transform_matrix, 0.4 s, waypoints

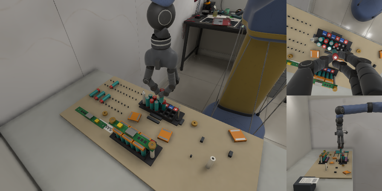R 747 -466 161, 2 4 -100, -17 98 4, 2, tips 0 -14 176, 15 18 178, -15 4 175. Base. Camera 1146 -313 529, -64 -37 -67, -46 88 -5
matrix: -0.985 -0.172 0.017 0.747 -0.171 0.984 0.039 -0.466 -0.024 0.036 -0.999 0.161; gripper: 0.002; thumb: 0.000 -0.014 0.176; index: 0.015 0.018 0.178; middle: -0.015 0.004 0.175
base: 0.000 0.000 0.000

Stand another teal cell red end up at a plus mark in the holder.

matrix: -0.976 -0.199 -0.088 0.760 -0.203 0.979 0.032 -0.458 0.080 0.049 -0.996 0.120; gripper: 0.000; thumb: 0.000 -0.007 0.173; index: 0.015 0.008 0.174
base: 0.000 0.000 -0.001
